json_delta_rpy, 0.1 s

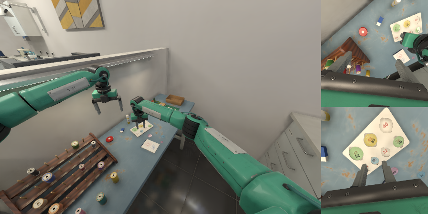R 745 -20 55, 0 0 -100, 1 -100 0, 36. L 698 136 262, 0 0 -100, 0 -100 0, 110. Camera 144 -21 614, 81 -20 -55, -24 -97 0

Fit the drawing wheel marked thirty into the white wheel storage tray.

{"right": {"position": {"x": -4.0, "y": 0.3, "z": 17.8}}}
